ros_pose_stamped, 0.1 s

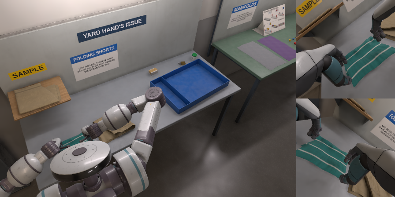R 576 -113 910, -1 2 -100, 100 6 -1, 52, tips 22 22 153, 30 94 155, 5 94 154. L 586 90 910, -1 -2 -100, -99 12 1, 52, tips 21 -21 153, 30 -94 155, 6 -94 154. Base. Camera -400 28 2328, 57 -38 -73, -53 -85 2
right_pose: {position: {x: 0.5756, y: -0.1129, z: 0.9102}, orientation: {x: -0.686, y: -0.728, z: -0.002, w: 0.010}}
right_gripper: {position: 0.0521}
right_thumb: {thumb_x: 0.0216, thumb_y: 0.0218, thumb_z: 0.1530}
right_index: {index_x: 0.0299, index_y: 0.0942, index_z: 0.1546}
right_middle: {middle_x: 0.0054, middle_y: 0.0943, middle_z: 0.1544}
left_pose: {position: {x: 0.5860, y: 0.0903, z: 0.9098}, orientation: {x: 0.662, y: -0.750, z: 0.003, w: 0.009}}
left_gripper: {position: 0.0521}
left_thumb: {thumb_x: 0.0211, thumb_y: -0.0215, thumb_z: 0.1532}
left_index: {index_x: 0.0298, index_y: -0.0940, index_z: 0.1545}
left_middle: {middle_x: 0.0055, middle_y: -0.0940, middle_z: 0.1544}
base: {forward: 0.0000, left: 0.0000, turn_left: 0.000}

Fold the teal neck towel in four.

right_pose: {position: {x: 0.5750, y: -0.1133, z: 0.9020}, orientation: {x: -0.681, y: -0.732, z: -0.004, w: 0.003}}
right_gripper: {position: 0.0524}
right_thumb: {thumb_x: 0.0218, thumb_y: 0.0219, thumb_z: 0.1531}
right_index: {index_x: 0.0298, index_y: 0.0943, index_z: 0.1546}
right_middle: {middle_x: 0.0055, middle_y: 0.0944, middle_z: 0.1544}
left_pose: {position: {x: 0.5833, y: 0.0895, z: 0.9026}, orientation: {x: 0.667, y: -0.745, z: 0.006, w: 0.003}}
left_gripper: {position: 0.0519}
left_thumb: {thumb_x: 0.0214, thumb_y: -0.0220, thumb_z: 0.1532}
left_index: {index_x: 0.0298, index_y: -0.0935, index_z: 0.1545}
left_middle: {middle_x: 0.0056, middle_y: -0.0939, middle_z: 0.1544}
base: {forward: 0.0000, left: 0.0001, turn_left: 0.000}
